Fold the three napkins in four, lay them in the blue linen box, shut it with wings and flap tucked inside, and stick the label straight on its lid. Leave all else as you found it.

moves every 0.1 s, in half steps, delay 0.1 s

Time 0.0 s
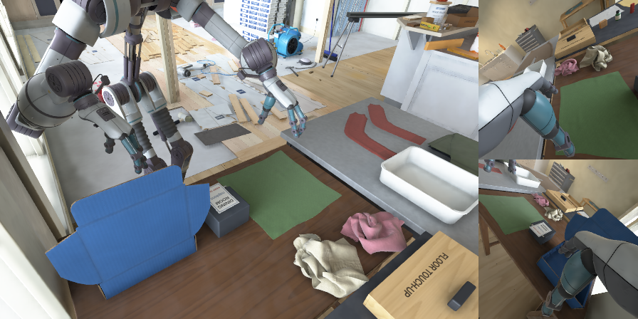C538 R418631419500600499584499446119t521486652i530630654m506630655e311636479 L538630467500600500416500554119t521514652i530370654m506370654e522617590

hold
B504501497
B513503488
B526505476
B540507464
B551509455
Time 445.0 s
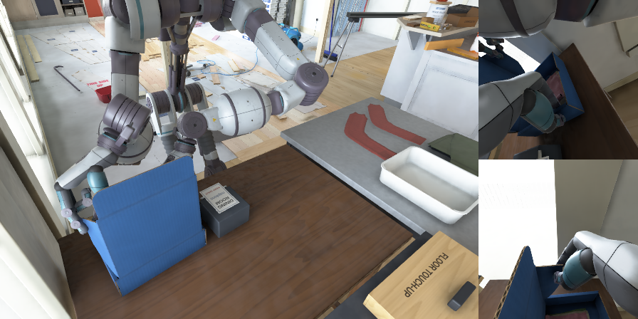C538 R421624351516584448406497467000t520547651i525571654m509556578e398658464 L452667410518597483569500572000t522459653i525434654m509444579e563602490

R512502509500494500500t500498500i500499499
R514502509500494500500
R516502510500492500500
R518502510500492500500i500497499
R520502511502492500500
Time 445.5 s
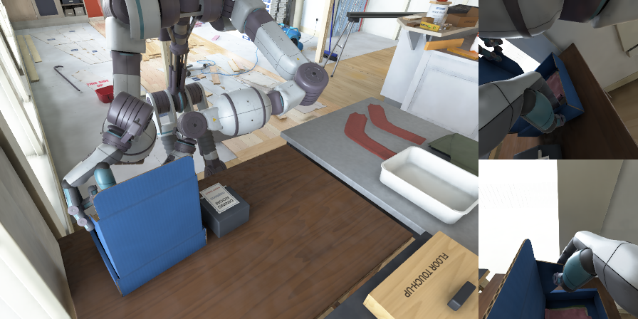C538 R424624354518584448408496461000t520545651i525574654m509556578e400660467 L453667410518597483569500572000t522459653i525434654m509444579e563602490

R519500506502492500500i500496499
R520500504500492500500i501495499
R518502504500492500500
R516502503500494498500
R515500499500494498500i501495498
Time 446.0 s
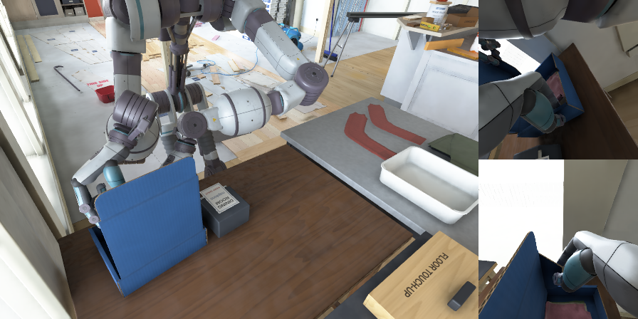C538 R429624356521584450411496455000t520545651i525572654m509556578e401660468 L453667410518597483569500572000t522459653i525434654m509444579e563602490

R515500499
R513502499500496500500 Lt503488497
R511502498500496500500
hold
Ri500498500
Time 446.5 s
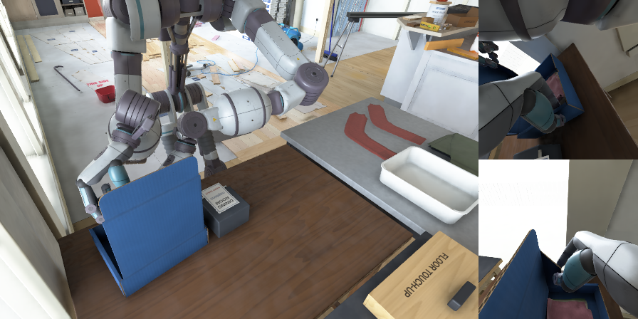C538 R432624356524584451412497452000t520545651i525570653m509556578e402660468 L453667410518597483569500572000t522459653i525435654m509444579e563602490

hold
hold
hold
R495500497500498500500
R487500493
R480500489502496502500
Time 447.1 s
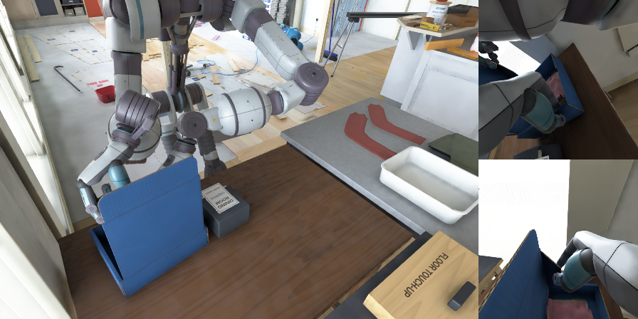C538 R432624356524584451412497452000t520545651i525571654m509556578e401660468 L453667410518597483569500572000t522459653i525435654m509444579e563602490

R476500487502494502500i500497499e476494490
R473498482503492503500e472492488
R472500479504492501500e474492486
R475498476504492501500
R479502477503492503500i500499499
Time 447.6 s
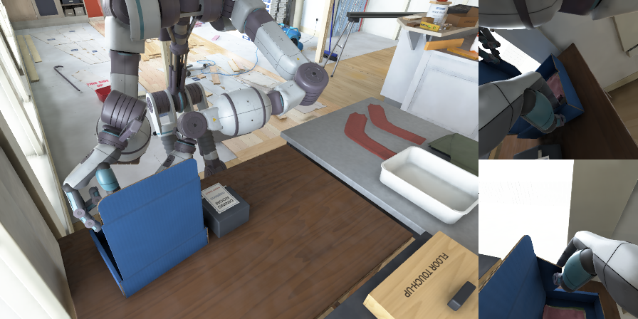C538 R426624352525585454415496447000t520545651i525570653m509556578e396659466 L453667410518597483569500572000t522459653i525434654m509444579e563602490

R484498480502492502500
R487500485502494502500
R494500490i500501500 L500510500
R499502496i500501501
Ri500502501
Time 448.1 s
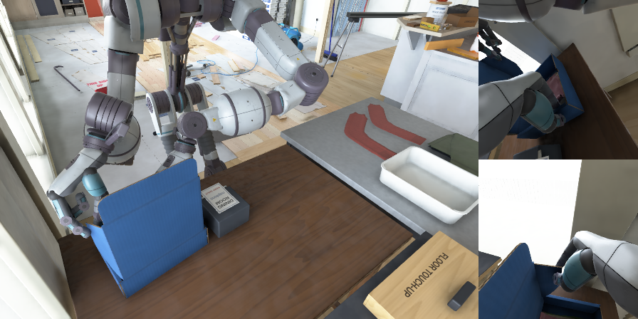C538 R422624348526587457418496442000t520545651i525569653m509556578e393657463 L453667410518597483569500572000t522459653i525434654m509444579e563602490

hold
hold
R498484502502496500500i500501500
R495468503502490502500t500495500i499505500m500500502
R493456505501488504500t501491501i499509501m500499506 L500508500
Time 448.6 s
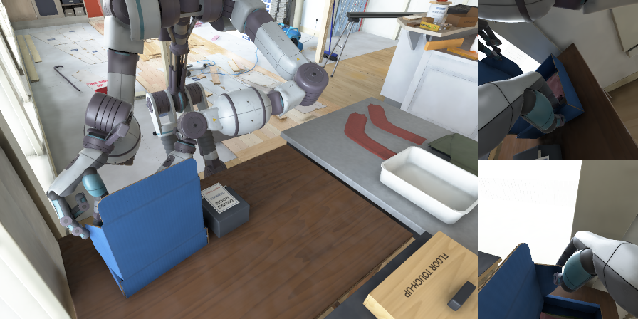C538 R422623348526587458419496442000t520545651i525572654m509556578e393657463 L453667410518597483569500572000t522459653i525434654m509444579e563602490

R492458506503488507500t501491502i498509501m500499505e477482472
R492458506503486505500m500499508e478480470
R495462505503484505500t501497501m500501505
R495466503500480508500t501498500m500502505 L500510500
R497468503498476510500m500500503
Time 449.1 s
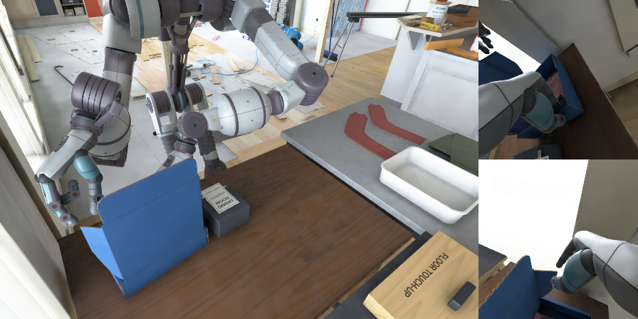C538 R421613350527589462426494433012t521535653i523582655m509555587e388653456 L453667410518597483569500572000t522459653i525434654m509444579e563602490

R497468503497472512500t500499500m500500503
R499470506497468512500
R499468504495468511500m500500502
R501470506495466511500
R501472506497466514500
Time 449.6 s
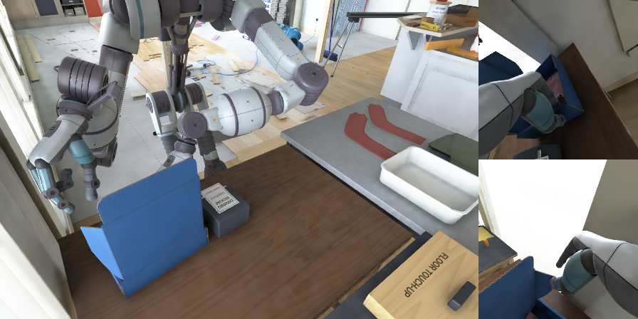C538 R420604352526591467446485417014t521534653i523582655m509555591e379649453 L453667410517597483569500572000t522459653i525434654m509444579e563602490

R503474507497466514500m500499501e456480488
R505476505495468511500e459480491
R505478507495468511500
R506482508498470510500
R507486506498472510500
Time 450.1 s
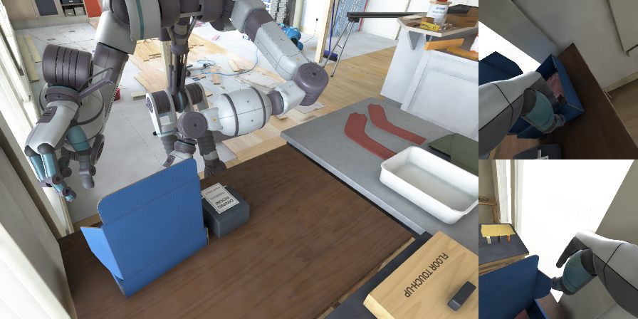C538 R421598354524593471473477406014t521534653i523582655m509554593e369644450 L453667410517597483569500572000t522459653i525434654m509444579e563602490

R507488504498474510500
R507490504496474509500
R507494506498476508500
R507498506498478508500
R507498504499480506500
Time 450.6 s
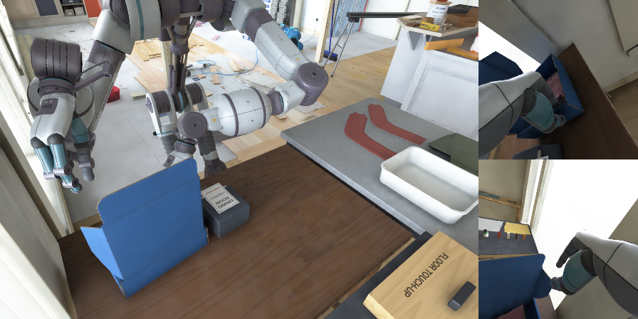C538 R423595356521594474497474404014t521534653i523582655m509554593e363641449 L453668410517597483569500572000t522459653i525434654m509444579e563602490

R507500504499482506500
hold
R502500500500496502500
hold
hold
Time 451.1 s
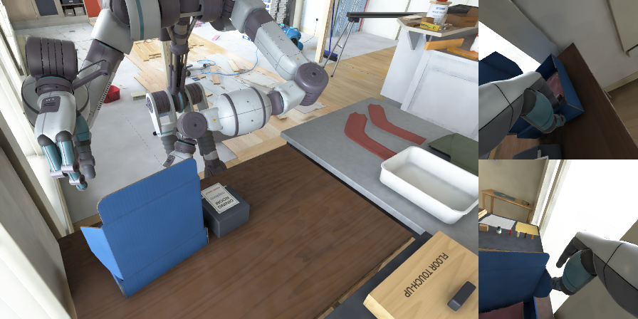C538 R424595357520595475510473404014t521534653i523582655m509554593e360639449 L453668410518597483569500572000t522459653i525434654m509444579e563602490

hold
R503496497498494500500t500502500i500499500
R510490494498486502500t501505499i501495499m500500498
R514486493497482505500t500501500i500499500m499500500
R516486491497480505500m500500501
R519486490495478505500
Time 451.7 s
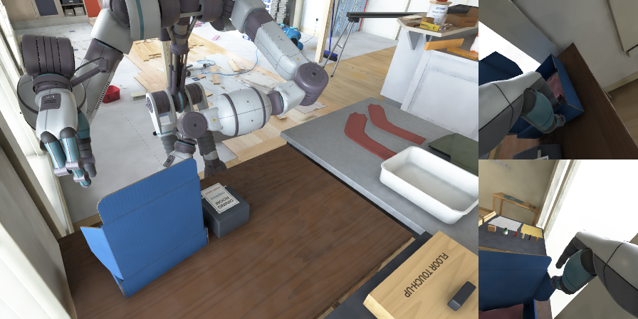C538 R427592356520595475520471406010t522537653i523579654m508554592e359637447 L453668410518597483569500572000t522459653i525434654m509444579e563602490

R523486487495474505500
R530490486492470506500
R535494483492466506500
R544500479492466506500
R548502476492466506500
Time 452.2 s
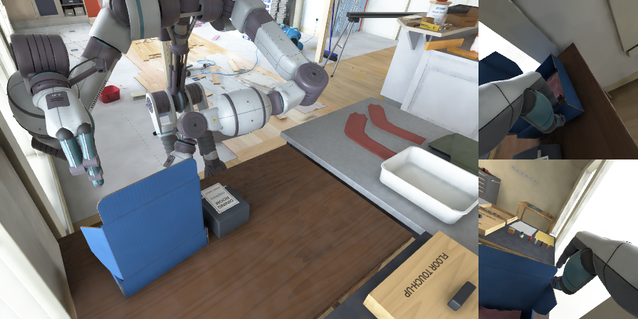C538 R434589353520595475544469416011t522536653i523581655m509554593e357633442 L453668410518597483569500572000t522459653i525434654m509444579e563602490

R543508481493468505500
R530512486493472503500
R514520491496484501500
R505530497498494500500
R500540498498500498500
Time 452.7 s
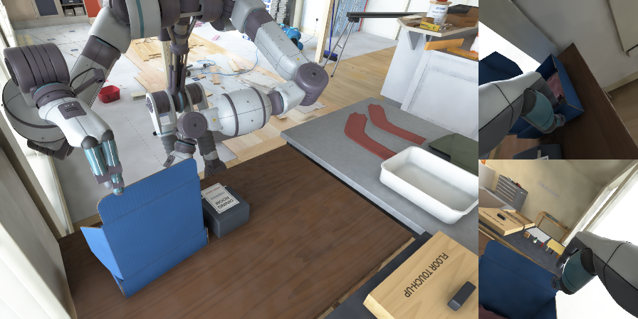C538 R442592349521594475562467429011t522536653i523581655m509554593e357629439 L453668410518597483569500572000t522459653i525434654m509444579e563602490

R500544500498500498500
R500542498e506528530
R498538500
R498524498
hold
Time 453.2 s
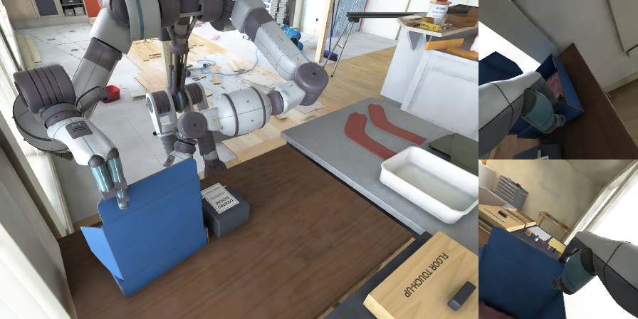C538 R442602349523594474562466429011t522536653i523581655m509554593e358635445 L453668410517597483569500572000t522459653i525434654m509444579e563602490

R500502500
R500502500
Lt502488497
Rt500503500i501497500
Rt500505500i501496500
Ri501495500
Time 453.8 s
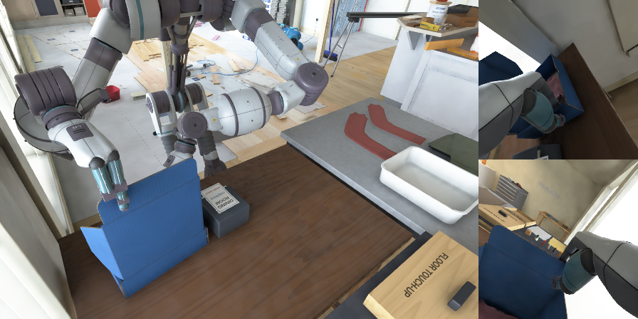C538 R442602349523594474562466429010t522537653i524579655m509554593e358636446 L453668410517597483569500572000t521459653i525434654m509444579e563602490

Rt500504500i500496500
Rt500504500i500496500
Rt500504500i500496500
Rt500501500i500499500
Rt500504499i501495499m500500498
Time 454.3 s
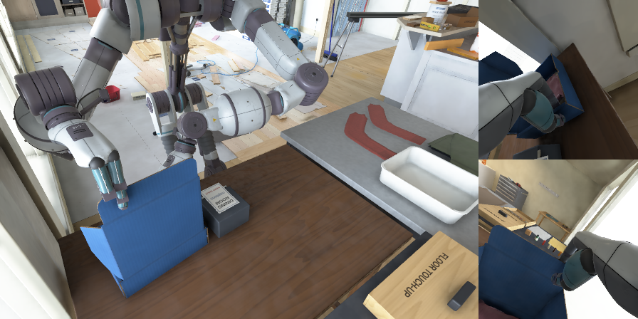C538 R442602349523594474562466429000t522543653i524573655m509554593e358636446 L453668410517597483569500572000t521459653i525434654m509444579e563602490

Rt499500500i500499500m499500500
Rt500503499i501497499m500500499
Rt500505498i501495498m500500497
Rt501508498i501493498m500500496
Rm500500496
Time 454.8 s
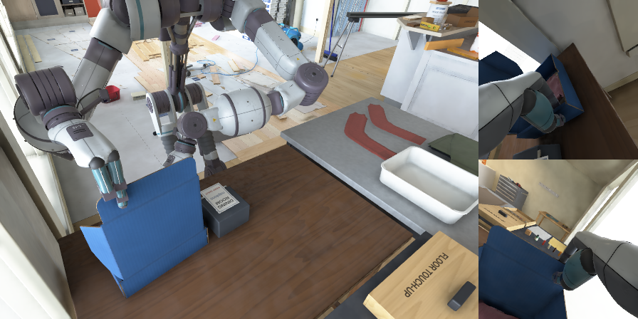C538 R442602349523594474562466429000t522547652i525569654m509554590e358636446 L453668410517597483569500572000t521459653i525434654m509444579e563602490

Rm500500496
Rm500500496
Rt500504499m500500496
Rt500503499m500500496
Ri500497499m500500496
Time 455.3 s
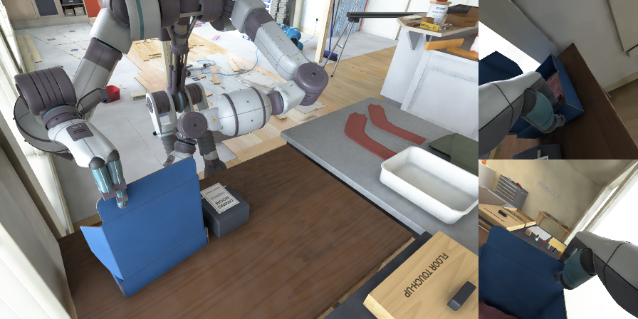C538 R442602349523594474562466429000t522548652i525568654m508554584e358636446 L453668410518597483569500572000t521458653i525434654m509444579e563602490

Rt500502499m500500496
Rt500502500i500498500m500501498
Rm500501500
R500502498498500498500
R500502500495500495500m500500501
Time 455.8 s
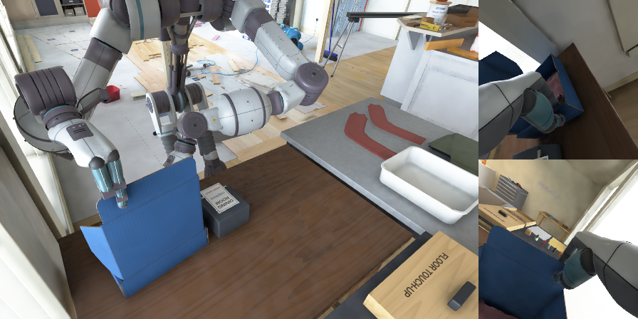C538 R442602349523594474562466429000t522548653i525569655m509555581e358636446 L453668410517597483569500572000t521458653i525434654m509444579e563602490

R498504502492500492500t500501500m500499502
R497504503490500492500i500498500m500499504
R495504503490500492500t500499500i500499500m500499504
R495506503490500490500m500500504
R498506502488500489500m500500504
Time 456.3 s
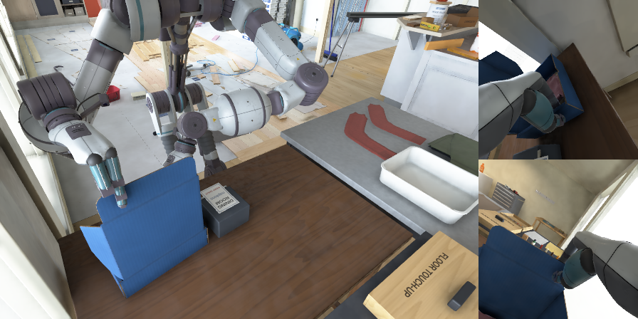C538 R441602350529590467559457432000t521547653i524569655m509554585e359640452 L453668410517597483569500572000t521458653i525434654m509444579e563602490

R498506502487500487500
R495506503487500487500i500500499m500500503
R493506505485500486500
R493506505485502486500i500499500m500500502
R495506503483502486500
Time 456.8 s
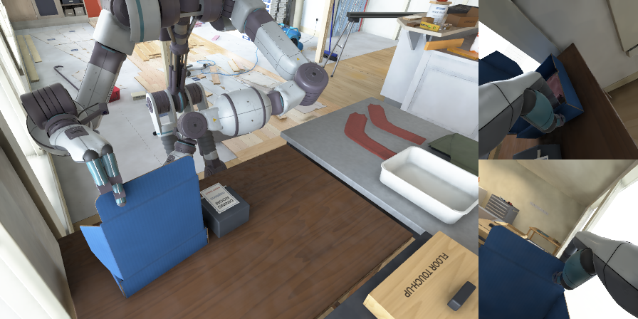C538 R441603351538582457554443438000t521546653i524570654m509554589e360647462 L453668410517597483569500572000t521458653i525434654m509444579e563602490

R495506503483500484500t500502500i500496500
R495508505483500484500i501496499m500500499
R493510505483500484500t500502500
R493512505481500483500i501497499e516528555
R495512503481500483500
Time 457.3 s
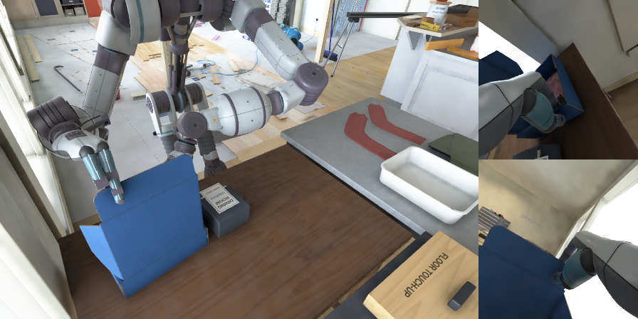C538 R439603352547570446546429447000t521545654i524572656m509554589e363653474 L453668410517597483569500572000t521458653i525434655m509444579e563602490

R495512503481500483500m500500501
R495512503481500483500
R493512503483500484500i500495499
R495512503483500484500 L500510498
R498512502483500486500m500500501
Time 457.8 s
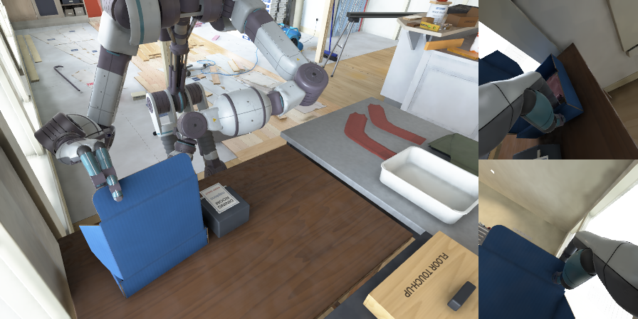C538 R438604354555555437536416459000t521545654i524575656m509554590e365658485 L453668410517597483569500572000t521458653i525434655m509444579e563602490

R496514501485500486500t500502499
R496514499487500487500
R496514499487500487500
R498514500487500487500
R496516499489500487500
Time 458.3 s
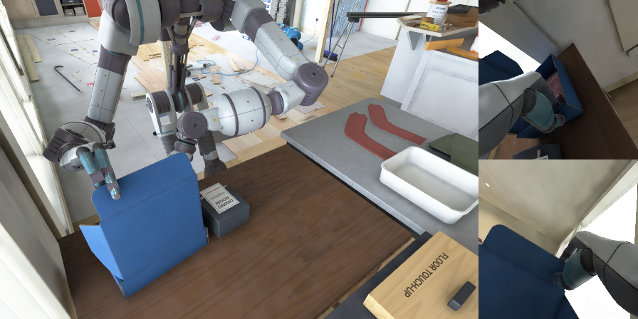C538 R438605355560541431527409469000t521545653i523575656m509554591e362658493 L453668410517597483569500572000t521458653i525434655m509444579e563602490

R497516497488500489500
R498514498490500490500e543518520
R499510496494500492500
hold
R501508494
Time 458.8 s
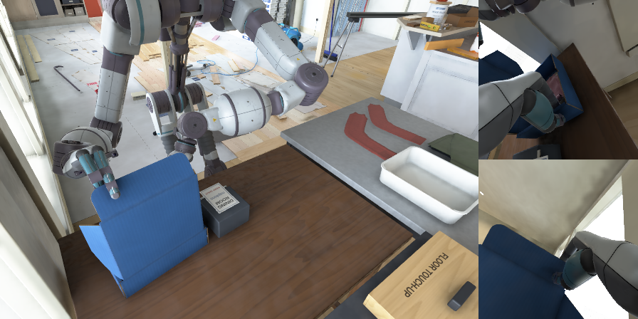C538 R437606355563531428520405477000t521545653i524575656m509554591e368661498 L453668410517597483569500572000t521458653i525434655m509444579e563602490

hold
hold
R499508496497500497500
R499512496493500494500
R499514496492500492500
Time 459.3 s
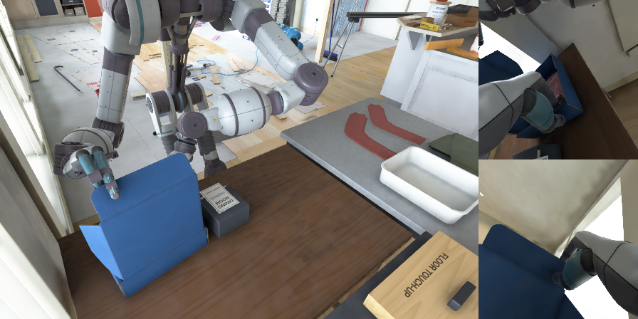C538 R437606355563529428519404478000t521545653i524575656m509554591e370661498 L453668410518597483569500572000t521458653i525434655m509444579e563602490

R499516496490500492500
R498516498488500489500
R498518498487500487500e583518513
R498520498487500487500e572512510
R498524498485500486500e562510508
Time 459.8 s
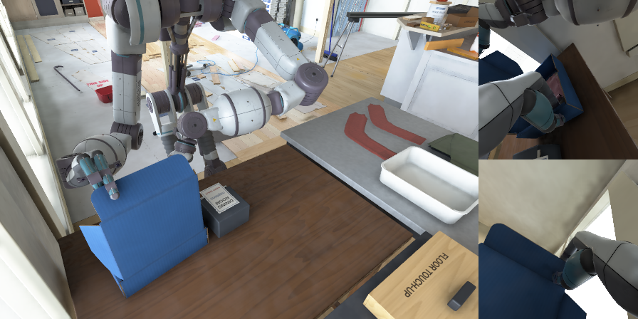C538 R436608356565517425511401488000t521546653i524574656m509554591e387666501 L453668410517597483569500572000t521458653i525434655m509444579e563602490

R496526499485500486500e564508506
R498528498488500489500t500499501i500497499m500500502e563506504
R498524498490500490500i501497498m500500503e557504501
R501518496t500499500i501496498e535502498
Ri501494498
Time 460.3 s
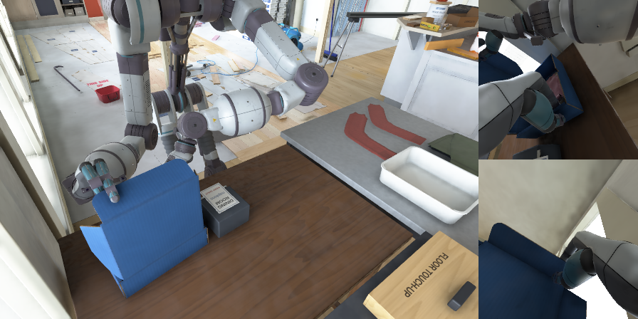C538 R435612357565502424502400498000t521545654i524576656m509554593e402668503 L453668410517597483569500572000t521458653i525434655m509444579e563602490

R501506496i501492498 Lt504488496i501508497
R499506496500498500500i501491498
Ri501490497
Ri501489497m500500501
R500502498i502489497
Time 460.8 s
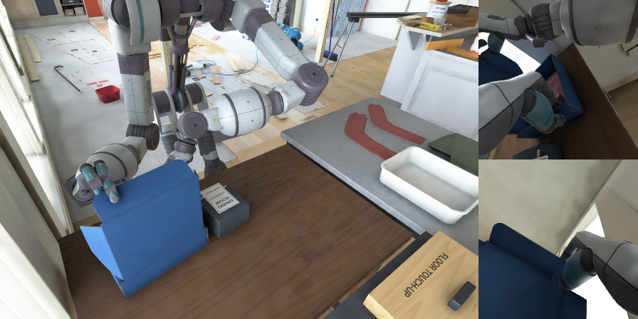C538 R435612357566501425501400499000t521545653i524576656m509554593e403668503 L453668410517597483569500572000t521458652i525433654m509444579e563602490

Ri502488497
Ri502487497
R501506496500500500500
Ri502487496
Ri502487496
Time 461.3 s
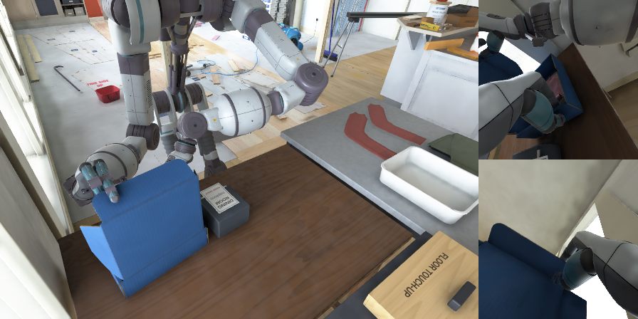C538 R435612357565501424501400499000t521545653i524574656m509554593e404668503 L453668410518597483569500572000t521458652i525433654m509444579e563602490

R501510496i502487496 L498510498
R501516496500498500500i502487496m500501502
R501520496498498498500i502486495
R503524495
R504524493i502484495
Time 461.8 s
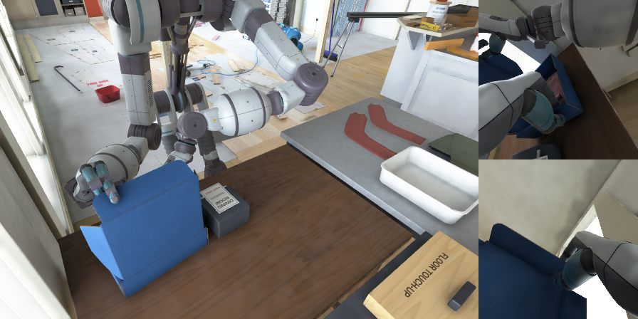C538 R435613357566499425499400501000t521545653i524575656m509554593e405668503 L453668410518597483569500572000t521458652i525433654m509444579e563602490

R504524493500500500500i503482494
R503520495i503481494
R503518495i503482494m499501502
R503514495
Rm500500499
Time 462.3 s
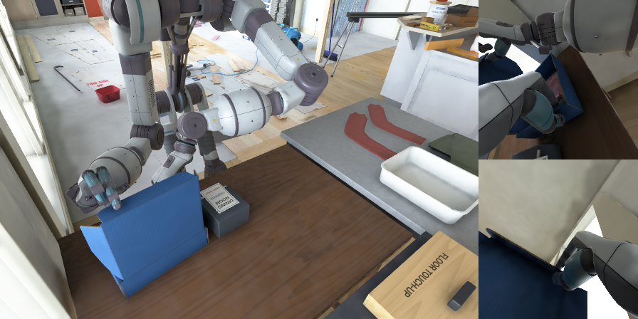C538 R435617356566498424499400501000t521545653i525568654m508555594e408668503 L453668410518597483569500572000t521458652i525434654m509444579e563602490

hold
Ri502489496
hold
Rt500498500i501492497
R503500497t501494500i501497497
R505494497503500503500t501490500i500503498
R505486497505500503500t500489500i499509498
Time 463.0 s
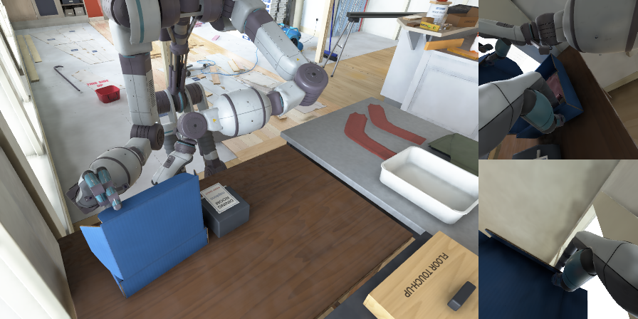C538 R436616356566499425499400501001t521541653i525569653m508555593e408668503 L453668410518597483569500572000t521458652i525434654m509444579e563602490

R502486498505500505500t500489500i498513499
R500484498t500490500i498518501
R500486498503498503500t500489500i497519501
R500484498505500503500t500489500i498520501
R500484498505500505500t500488500i499514501e462498498
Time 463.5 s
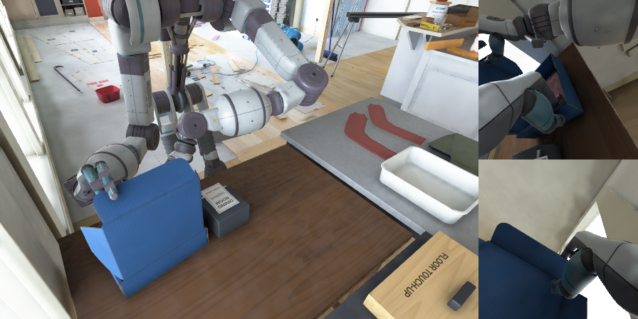C538 R436613356566504425502400497029t521525653i522592653m508555593e404668502 L453668410518597483569500572000t521458652i525434654m509444579e563602490

R498486498503500505500t500488500i500509501e455496498
R498486498503500503500t500488500i500507501e448494496
R498488500505500503500t500489500i500509500e447494500
R498490502505500503500t500489500i500510500e447494500
R493490503505500505500t500489500i500511500e451492501
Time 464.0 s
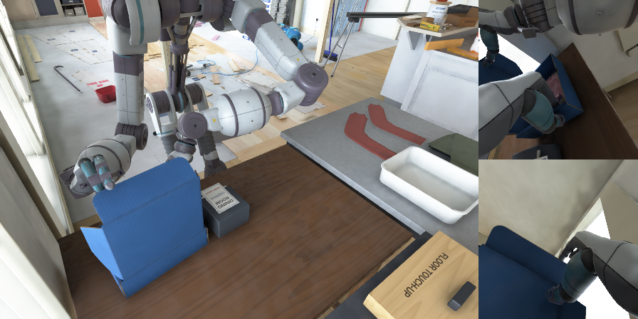C538 R436609356566509425506400493055t522507653i521610654m508555593e392667502 L453668410518597483569500572000t521458652i525434654m509444579e563602490

R491490504t500490500i500509500e456492503
R486490507503500503500e460492505
R481494510505500503500e459492509 L500510498
R479492512505500505500e457490511
R479494512505500505500
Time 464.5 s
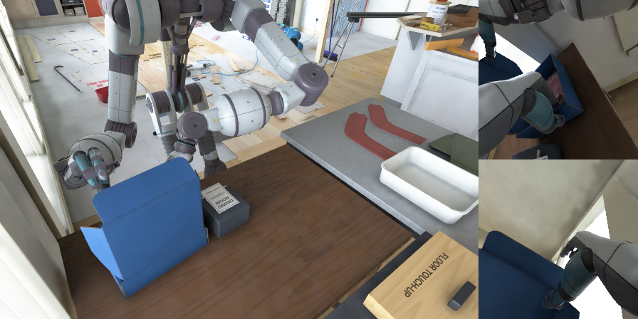C538 R433606358565514425509401489072t521495653i521620654m508555593e380665503 L453668410517597483569500572000t521458652i525434654m509444579e563602490

R481496512503500503500
R481498510503500503500e481496512
R483500511503500503500e485496513
R484500509503500503500e477494511
R484502509503500503500e473492510
